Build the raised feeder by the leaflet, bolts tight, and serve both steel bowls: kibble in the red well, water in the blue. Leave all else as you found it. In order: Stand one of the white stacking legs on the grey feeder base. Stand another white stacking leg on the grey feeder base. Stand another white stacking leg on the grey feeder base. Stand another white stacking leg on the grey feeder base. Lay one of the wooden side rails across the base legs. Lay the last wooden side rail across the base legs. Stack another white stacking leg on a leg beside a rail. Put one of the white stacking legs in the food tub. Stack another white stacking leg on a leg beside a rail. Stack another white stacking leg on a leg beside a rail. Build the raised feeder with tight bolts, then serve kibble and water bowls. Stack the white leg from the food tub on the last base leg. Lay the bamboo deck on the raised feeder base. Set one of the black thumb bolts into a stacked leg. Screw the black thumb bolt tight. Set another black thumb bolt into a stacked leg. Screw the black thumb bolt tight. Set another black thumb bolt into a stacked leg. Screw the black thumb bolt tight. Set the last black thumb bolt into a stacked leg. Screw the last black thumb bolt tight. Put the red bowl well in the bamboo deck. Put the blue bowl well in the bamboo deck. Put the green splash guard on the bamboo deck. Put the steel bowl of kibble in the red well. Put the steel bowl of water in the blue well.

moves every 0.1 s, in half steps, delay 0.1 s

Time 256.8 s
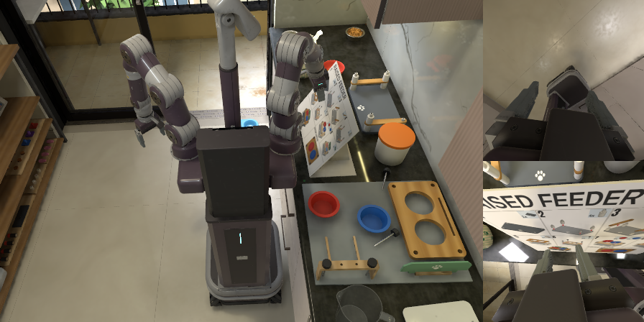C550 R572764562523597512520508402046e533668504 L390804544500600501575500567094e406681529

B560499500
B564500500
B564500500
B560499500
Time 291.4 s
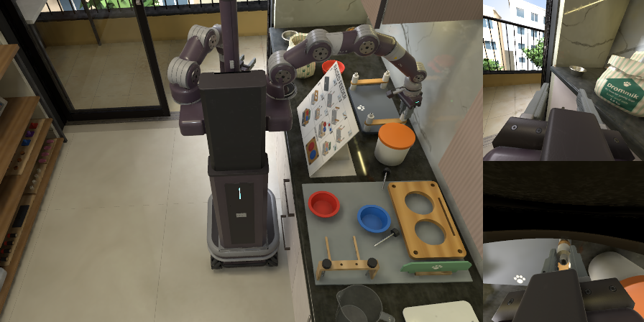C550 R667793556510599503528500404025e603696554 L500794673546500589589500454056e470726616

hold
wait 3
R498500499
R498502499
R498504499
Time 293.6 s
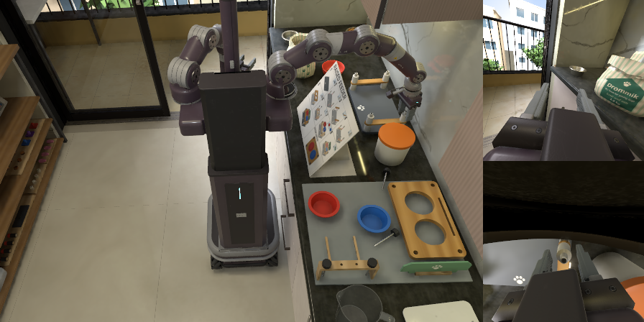C550 R667792556510599503528500404048e603696554 L500795673546500589589500454056e470726616

R495458497
R494452499
R492452498
R493454497
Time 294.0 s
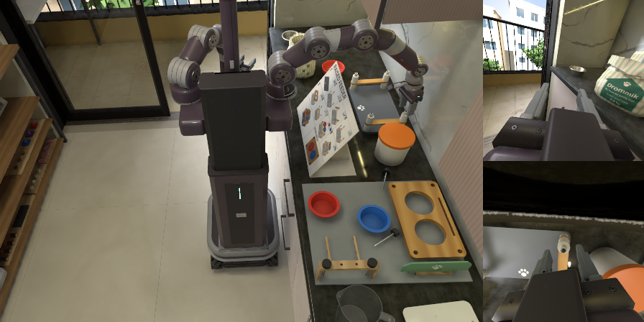C550 R666784556510599503528500404048e601691554 L500794673546500589589500454056e470726616

R495468497
R496484498
hold
hold
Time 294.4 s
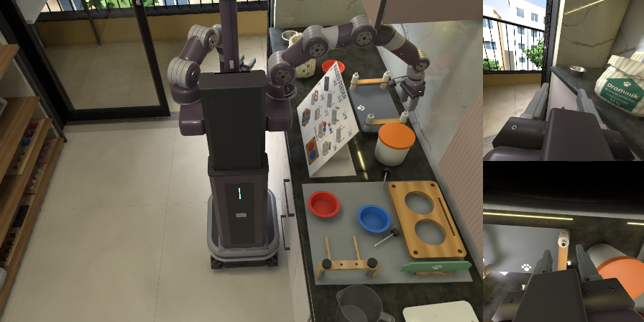C550 R666778556510599503528500404048e599687554 L500795673546500589589500454056e470726616

R497500501
R499504517500494500500
R500510538500486500500
R502516561500476500500
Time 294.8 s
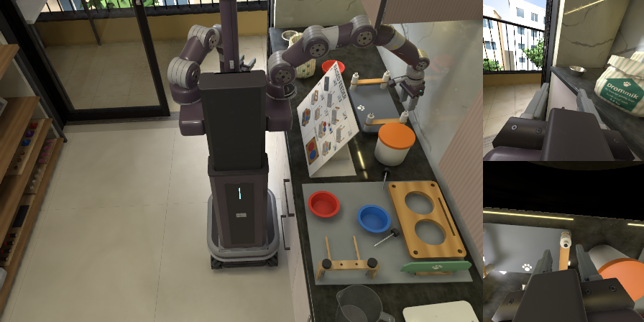C550 R666779558510599503531500405048e599687555 L500794673546500589589500454056e470726616

R504522580500470500497
R504528590501472498500
R499532595504480497500
R497534594504488495500
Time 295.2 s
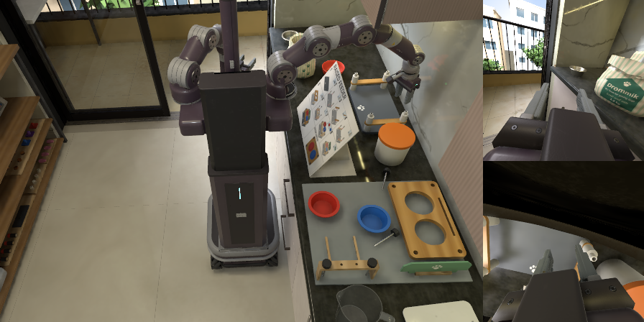C550 R667785575509599505548500412045e601692563 L500795673546500589589500454056e470726616

R492534591503492495500
R473524576502484496500
R456504559504476497500
R471464548503480499500
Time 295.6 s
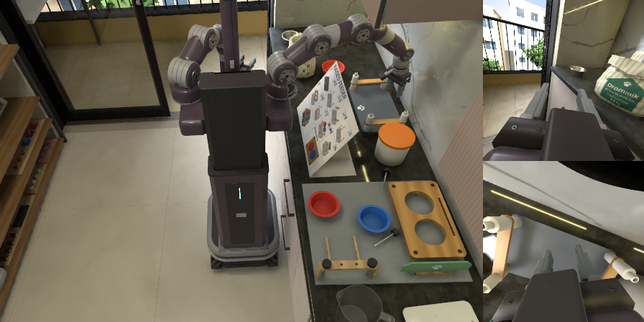C550 R663791593511599507557500418045e601696572 L500795674546500589589500454056e470726616

R494434541
R507434532500496500500
R503456521
R502478510
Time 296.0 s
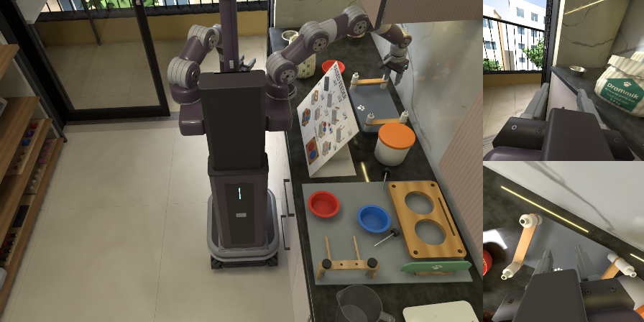C550 R661780601511599508563500422045e597690576 L500795673546500589589500454056e470726616

hold
hold
hold
hold
hold
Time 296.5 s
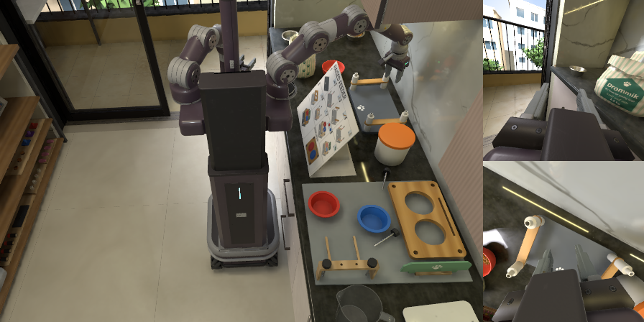C550 R662779602510599508563500422045e597689577 L500795673546500589589500454056e470726616

hold
R497496496
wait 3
B497500500
B487500500
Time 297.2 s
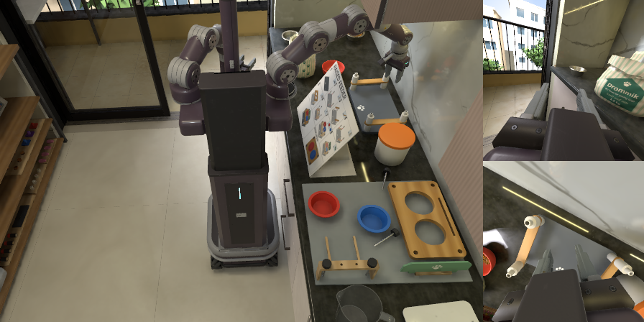C550 R662779602510599508563500422045e597689577 L500795673546500589589500454056e470726616

B473500500
B460501500
B450501500
B442501501
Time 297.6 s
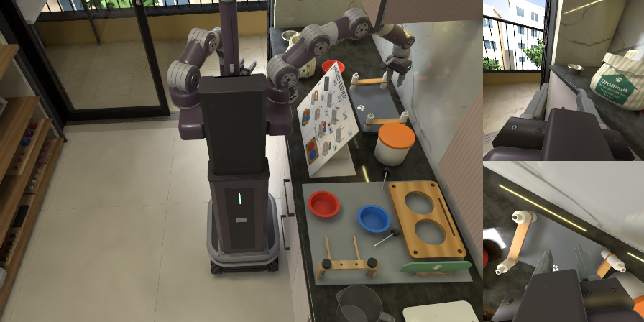C550 R662779593510599508563500422045e597689566 L500795664546500589589500454056e471726606

B438501501
B437501500
B441501500
B447500500
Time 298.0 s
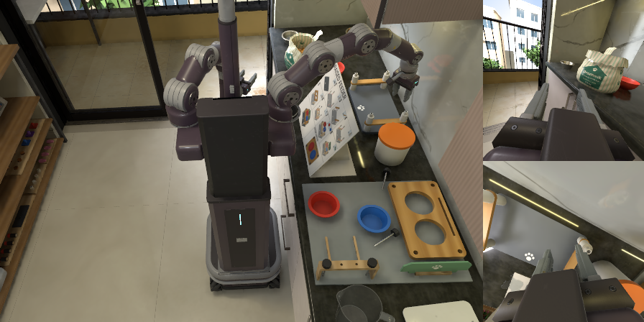C550 R662779567510599509563500422045e598689542 L500794638546500589589500454056e471726581

B458500500
B470500500
B484501500
hold
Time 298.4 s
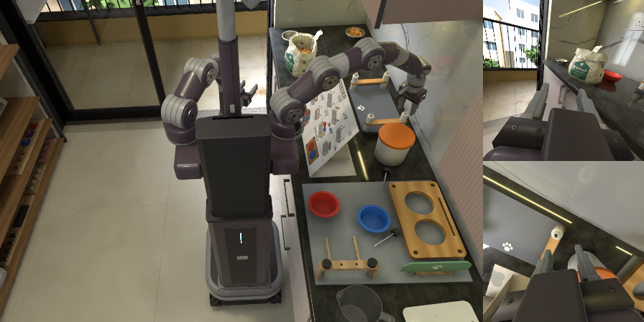C550 R663779547510599509563501423045e598689523 L501794619546500589589501454056e471726563

hold
hold
hold
hold
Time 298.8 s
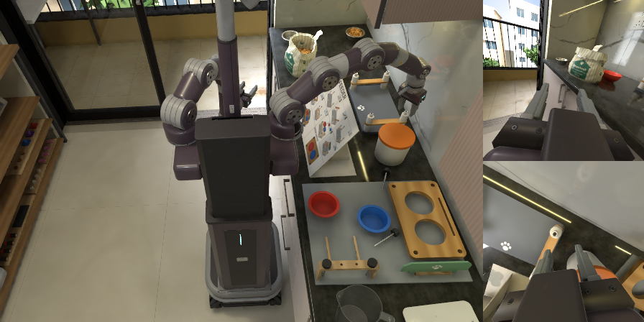C550 R662779548510599508563500423045e598689522 L500795619546500589589500454056e471726561

hold
hold
hold
R503496488500508500500
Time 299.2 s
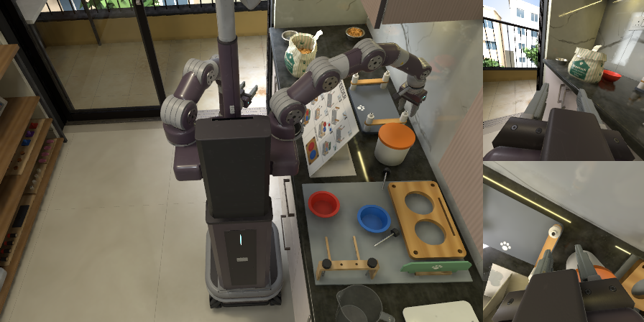C550 R662779547510599509563500423045e598689522 L501794618546500589589500454056e471726561

R510496474500518500500
R517494459501528498500
R521494450501536498500
R520492443501540498500
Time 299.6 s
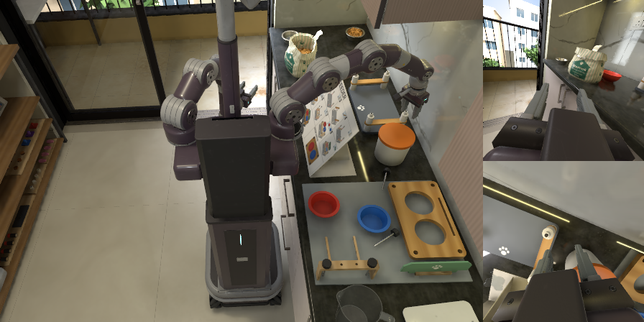C550 R665779543511599507554500416045e599690520 L501795618546500589589500454056e471726561

R516492439500540500500
R510490432500538500500
R502488421501534498500
R485486406501522498500
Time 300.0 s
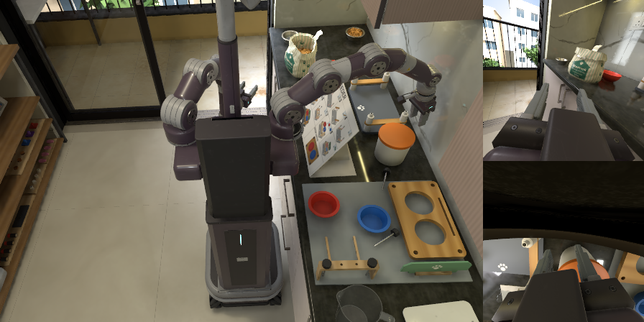C550 R669777531513599504527500404045e600689514 L501795618546500589589500454056e471726561

R468484396499510497500
R460482392498506499500
R456482393500506500500
R457488391500508500500
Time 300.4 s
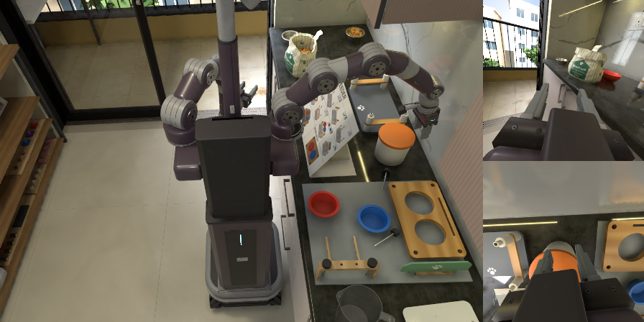C550 R665775510515599503516500401045e596681504 L500794618546500589589500454056e471726561

R458496389498510499500
R460506390498512499500
R461516391498514499500
R466526391498518499500
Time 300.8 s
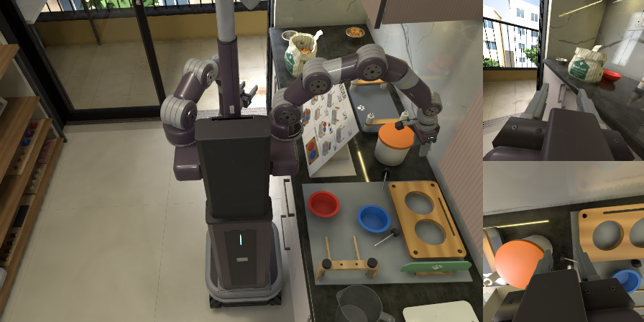C550 R657774487517599502509500400045e591676492 L500794618546500589589500454056e471726561

R468530391499518497500
R468534391499518497500
R468534391499516497500
R469534392499516497500
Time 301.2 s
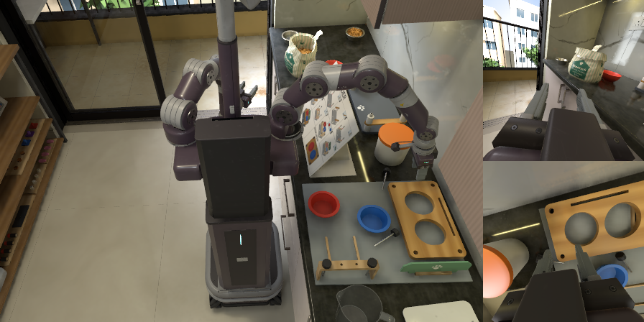C550 R650780464518598500495501400045e589678480 L501794618546500589589500454056e471726561

R475534395496514498500
R497540408496500498500
R524542427497486496500
R535534455499480497500
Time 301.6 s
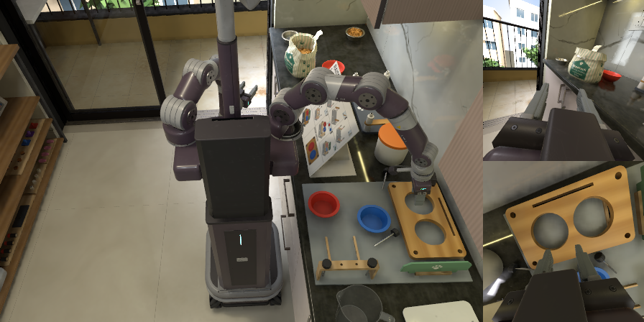C550 R647788443520598498488500401045e589685468 L500794618546500589589500454056e471726561

R534524481499480497500
R520510496
hold
hold
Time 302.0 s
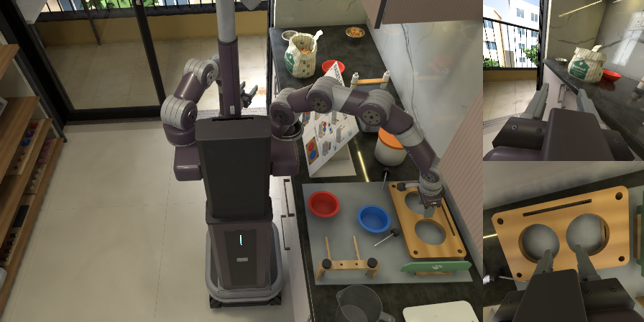C550 R653794437521598501500501400045e593695464 L501794618546500589589500454056e471726561

hold
hold
R500500500
R500506500
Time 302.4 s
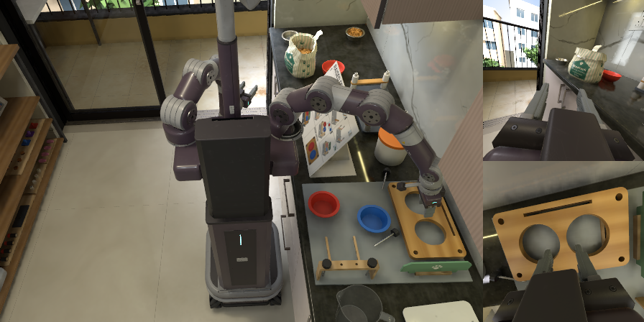C550 R653794437521598500500500400045e593694464 L500794618546500589589500454056e471726561

R502518501
R506530501
R509542500
R509548500500498500500
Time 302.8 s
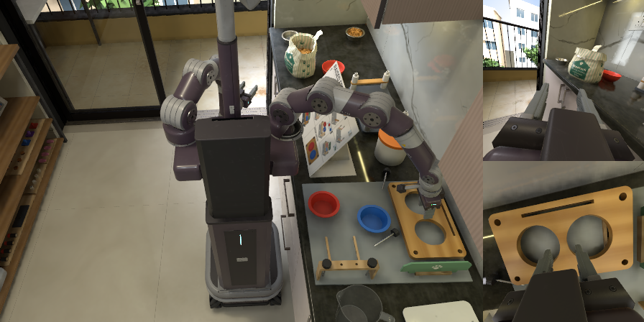C550 R654798437521598500500500400045e594698463 L500794618546500589589500454056e471726561

R511550501
R509542500
R506532501
R504520502501500498500
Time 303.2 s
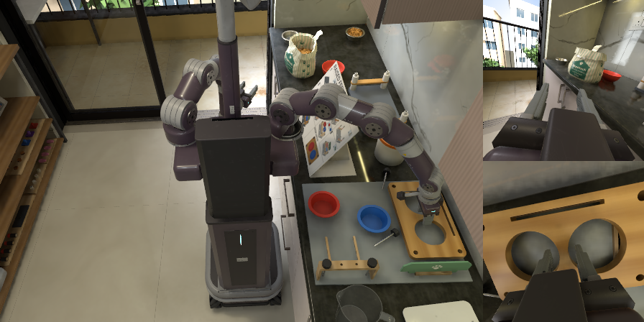C550 R657808437521598501501501400045e597707462 L501794618546500589589500454056e471726561

hold
hold
hold
R498498499500500500460
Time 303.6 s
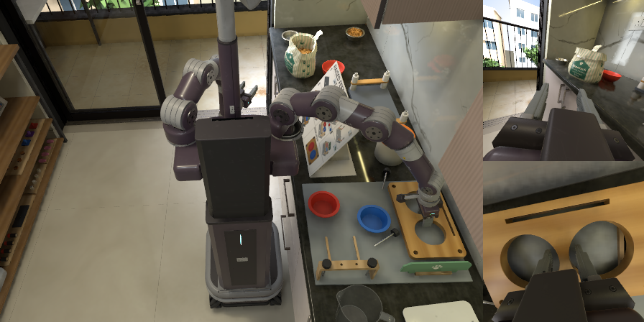C550 R657811437521598501501501400045e597710462 L501794618546500589589500454056e471726561

R498498499500500500460
R497498501500500500460
R497498501
hold
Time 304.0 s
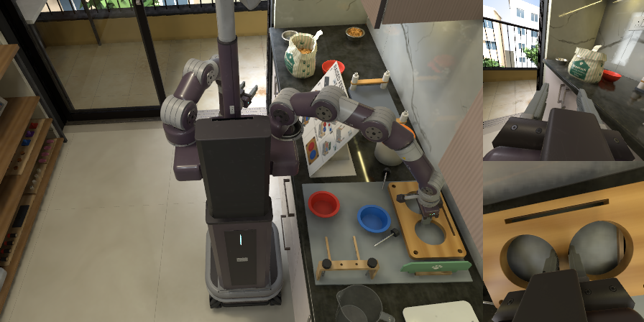C550 R657811437521598501501501400023e597710462 L501794618546500589589500454056e471726561

hold
hold
hold
R496498503
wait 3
R498476504
R497452505
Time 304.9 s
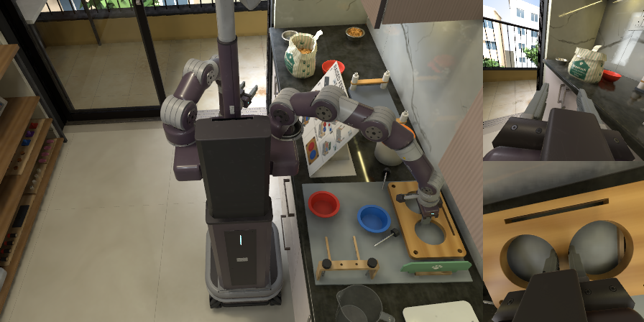C550 R657811437521598501501501400023e597710462 L501794618546500589589500454056e471726561

R498424513498502499500
R494412526498504499500
R491412542500506500500
R489422555500506500500
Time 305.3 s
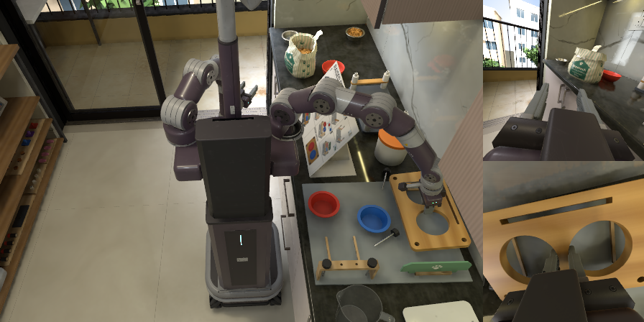C550 R656797441521598500499500400022e595699465 L501794618546500589589500454056e471726561

R489426559500506500500
R489428561500506500500
R487428560503504499500
R487428560503504499500
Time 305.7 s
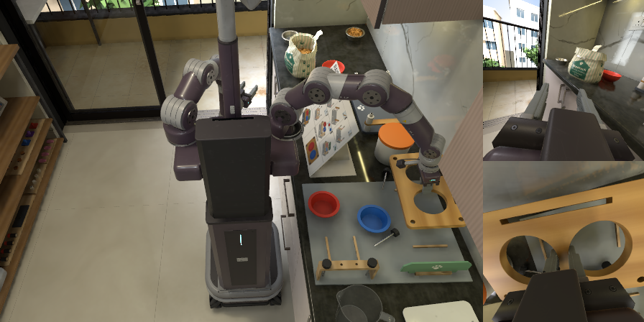C550 R654783454521598499494500400022e591684474 L501794618546500589589500454056e471726561

R488428563500506500500
R489430566
R488432567500504500500
R486434566
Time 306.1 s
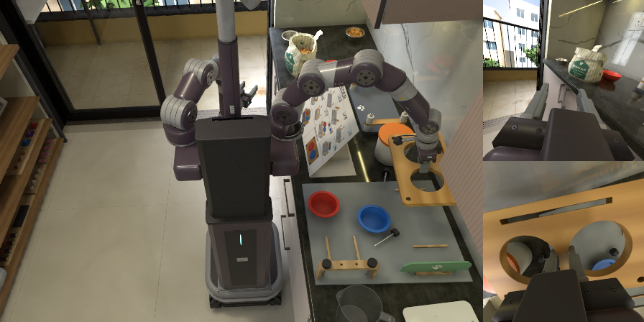C550 R651769467521598498491500400022e585673483 L501794618546500589589500454056e471726561

R485436568503504499500
R486438566
R489446555500502500500
R494458539
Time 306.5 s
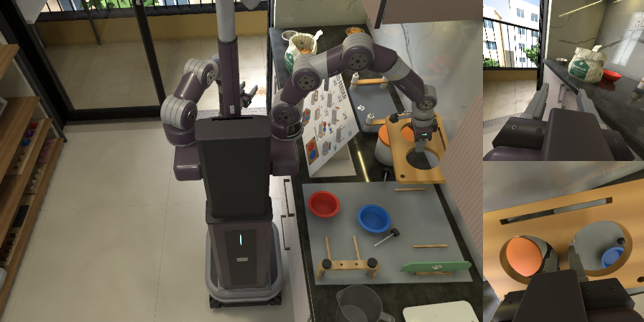C550 R648757480521598498488500401022e578664491 L501794618546500589589500454056e471726561

R496476522
hold
hold
hold
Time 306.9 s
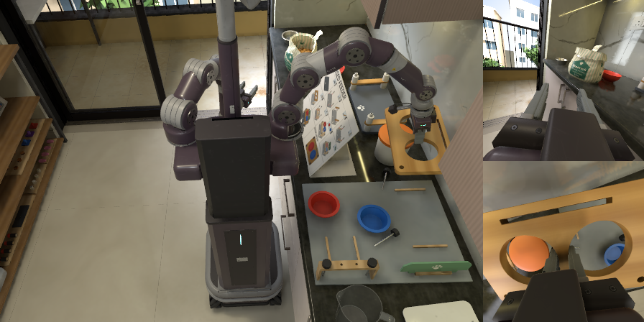C550 R648754485521598497488500401022e576662494 L501795618546500589589500454056e471726561

hold
hold
R497492496
hold
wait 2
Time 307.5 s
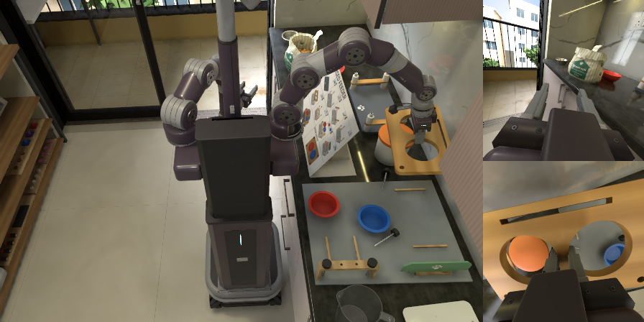C550 R648753484521598497488500401022e576662493 L501794618546500589589500454056e471726561

B504500500
B515500500
B526500500
B528500500
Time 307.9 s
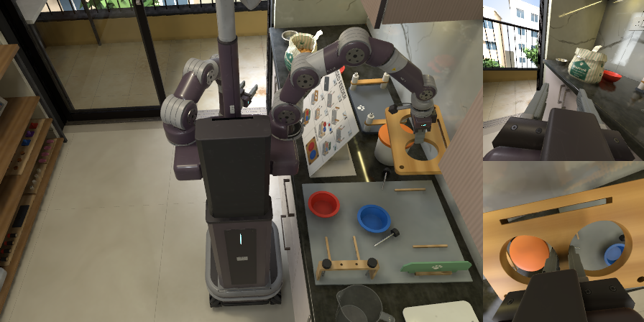C550 R648753485521598498488501401022e576662496 L500794620546500589589501454056e471726564

B519500500
hold
hold
hold
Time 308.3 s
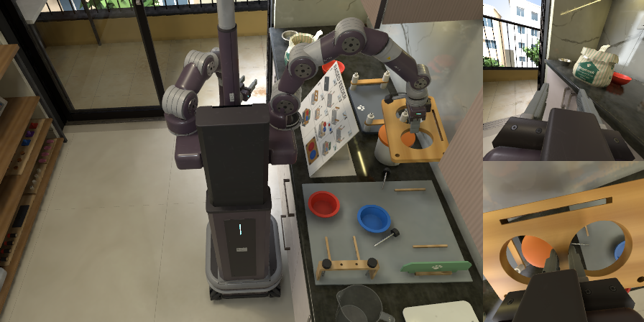C550 R648753497521598496488499401022e576662504 L500796631546501589589500454056e471726572

hold
hold
hold
hold
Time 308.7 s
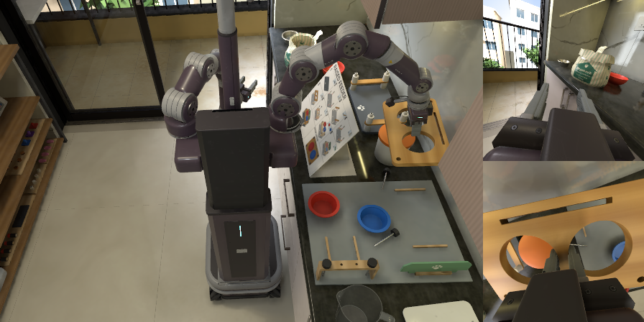C550 R648753494521598498488500401022e576662504 L500794628546500589589500454056e471726572

hold
hold
R496500498 L498504499
R497514501e502518501 L497518501e503520499
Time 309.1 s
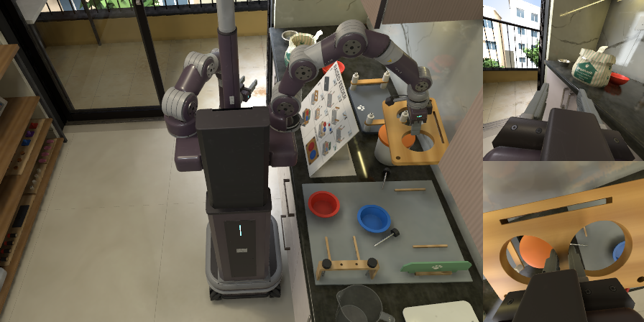C550 R648753495521598497488500401022e576662504 L500794629546500589589500454056e471726572

R497530501e502536501 L498534499e501536498
R496544498e503546499 L496548498e501548498
R496544498e503546499 L498548499e502550501
R496542498e502546501 L498546499e502546501
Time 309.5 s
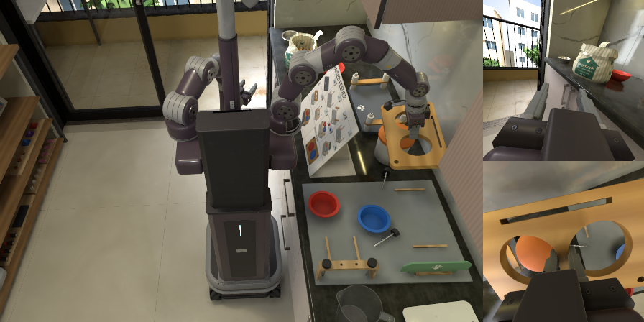C550 R648760495521598497488500401022e576668504 L500801629546500589589500454056e471733572

R498536499e500544500 L496540498e503542499
R498526499e497540501 L496532498e501532498
R496512498e497528501
Re500510500 L498504499
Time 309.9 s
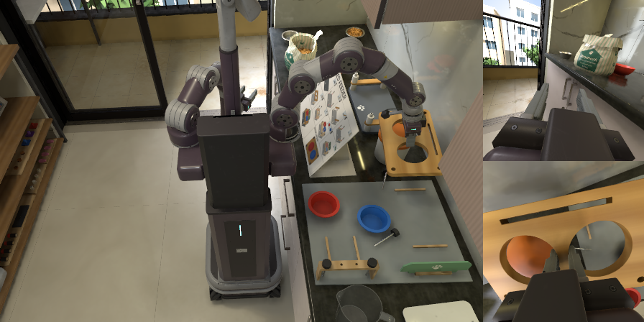C550 R648769495521598497488500401022e576677504 L500810629546500589589500454056e471742572

hold
hold
hold
R493486510500490500500
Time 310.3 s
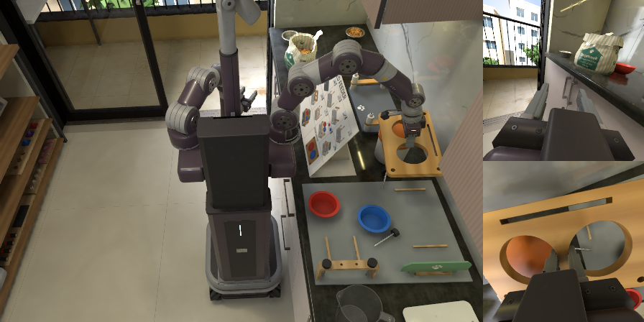C550 R648770494521598497488500401022e576678504 L500811629546500589589500454056e471743572

R490474522500480500500
R485464531500474500500
R482462538500468500500
R478466541500464500500
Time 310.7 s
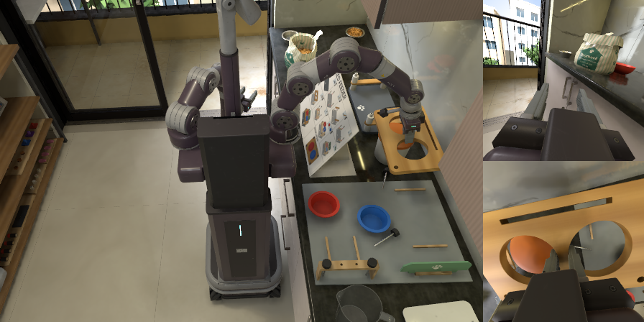C550 R646766499521598500500500400022e573676505 L500811629546500589589500454056e471743572

R475472543500466500500
R468480553500490500500
R460490561500516500500 L498498499
R457502568503526499500
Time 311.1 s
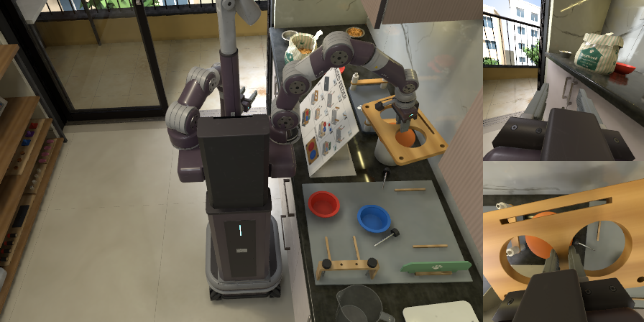C550 R641761508521598504520499402022e567672508 L500811629546500589589500454056e471743572

R457512572503524499500
R467512578502516501500
R480508584502510501500
R492504587
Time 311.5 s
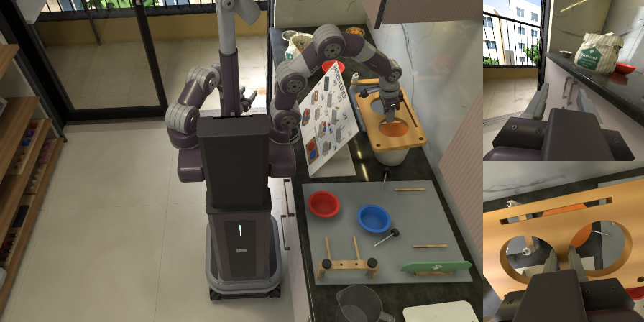C550 R633763524522598499502499400022e562671515 L500811629546500589589500454056e471742572

R499500586
R503498588
R503500588
R503498586
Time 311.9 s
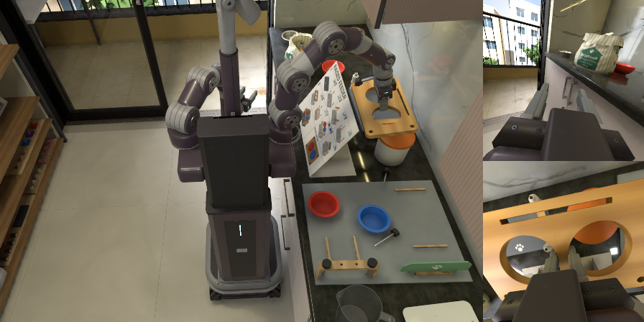C550 R632765542521598499500499400022e564672522 L500811629546500589589500454056e471742572

R505498587503500499500
R503498586503502499500
R501502587503504499500
R497506585503500499500
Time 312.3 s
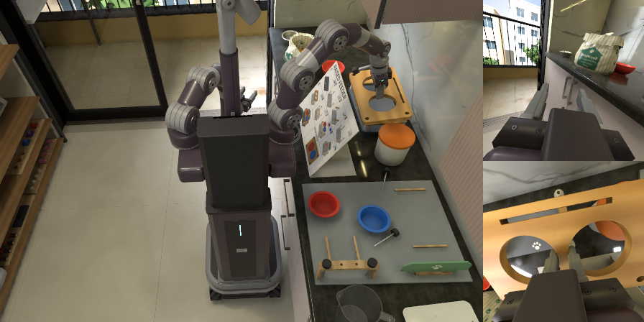C550 R633766561521598499498499400022e568676531 L500811629546500589589500454056e471742572

R494510586503496499500
R488514585502492501500
R485518582502492501500
R484518566503494499500
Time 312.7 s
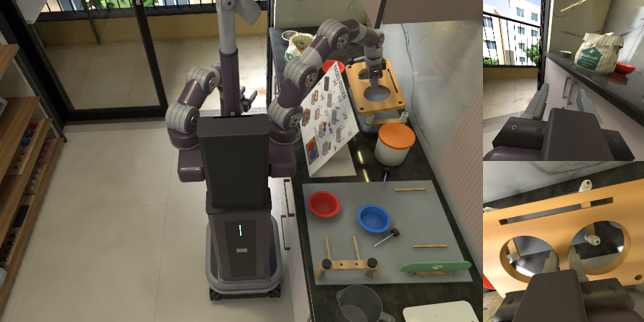C550 R632769579521598499500499400022e571681541 L500811629546500589589500454056e471742572

R487512547503494499500
R492504525
R497496507
hold
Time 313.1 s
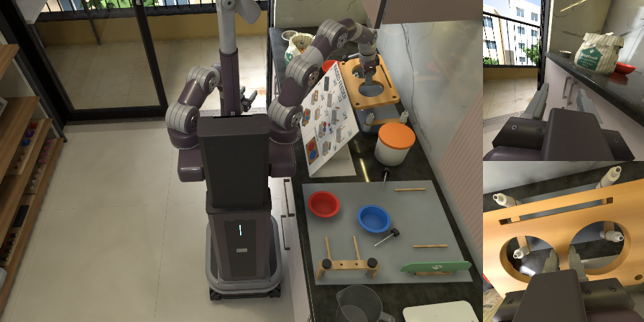C550 R630773590521598501503500400022e571685547 L500811629546500589589500454056e471742572

hold
hold
R497494496
R498494495 B502500500
R498494490 B503500500
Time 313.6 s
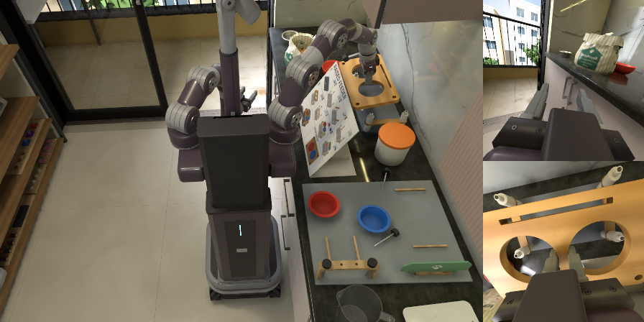C550 R630773590521598501503500400021e571685547 L500811629546500589589500454056e471742572

R496494489 B505500500
R497494488 B506500500
R499494484 B507500500
R498494481 B508500500
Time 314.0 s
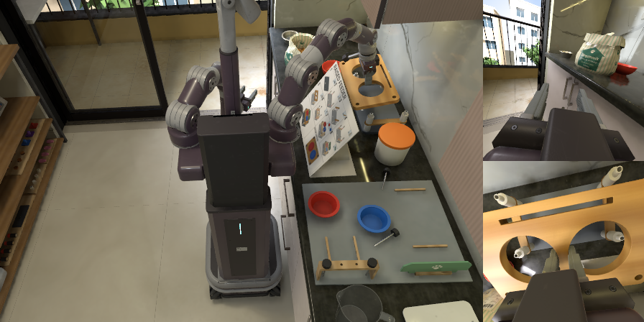C550 R630773590521598501503500400021e571685548 L500811631546500589589500454056e471742573

R497494479 B509500500
R497494479 B510500500
R497496474 B511500500
R498494472 B512500500
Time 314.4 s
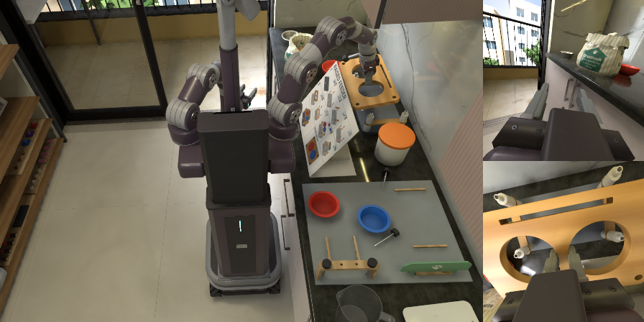C550 R630773590521598501504500400021e571683549 L500811634546500589589500454056e470742577

R498494472 B513500500
R499492471 B514500500
R498494468 B515500500
R498496468 B515500500
